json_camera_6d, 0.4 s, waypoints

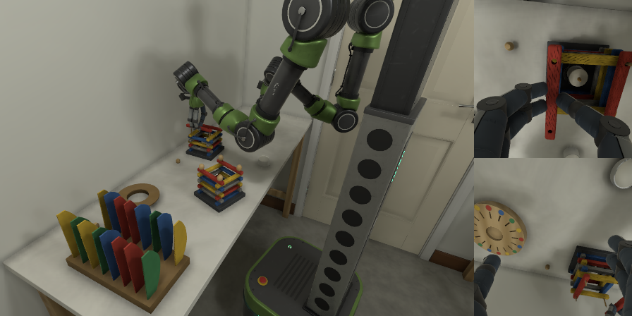R 98 -211 1198, -29 72 63, -20 60 -78, 125, tips 0 -72 145, 12 71 146, -12 70 146. L -163 -138 1134, -5 87 50, 44 -43 79, 8, tips 0 12 144, 12 -14 146, -12 -13 147. Base. Camera 1381, 5 -87 -50
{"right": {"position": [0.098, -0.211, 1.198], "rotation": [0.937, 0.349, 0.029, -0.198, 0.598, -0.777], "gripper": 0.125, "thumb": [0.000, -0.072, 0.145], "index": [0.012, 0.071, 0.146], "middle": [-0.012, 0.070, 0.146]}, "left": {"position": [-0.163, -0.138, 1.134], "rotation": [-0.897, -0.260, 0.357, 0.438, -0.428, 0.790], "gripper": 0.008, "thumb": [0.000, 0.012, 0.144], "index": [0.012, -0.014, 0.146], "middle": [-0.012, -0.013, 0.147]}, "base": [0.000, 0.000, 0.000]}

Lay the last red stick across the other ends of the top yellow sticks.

{"right": {"position": [0.098, -0.211, 1.198], "rotation": [0.937, 0.349, 0.029, -0.198, 0.598, -0.777], "gripper": 0.125, "thumb": [0.000, -0.072, 0.145], "index": [0.012, 0.070, 0.146], "middle": [-0.012, 0.071, 0.146]}, "left": {"position": [-0.159, -0.127, 1.145], "rotation": [-0.892, -0.265, 0.367, 0.450, -0.425, 0.785], "gripper": 0.000, "thumb": [0.000, -0.007, 0.135], "index": [0.012, 0.003, 0.139], "middle": [-0.012, 0.005, 0.139]}, "base": [0.000, 0.000, 0.000]}
